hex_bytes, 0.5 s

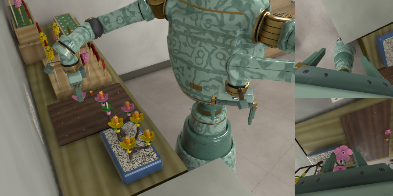R -311 698 902, 1 100 0, -38 0 93, 52. L 245 687 719, 1 100 0, -97 1 24, 110. Base. Camera 949, -4 63 78, 100 6 0

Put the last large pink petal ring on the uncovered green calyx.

66D37B52D7F280B7728D2800800800800800800000800800800
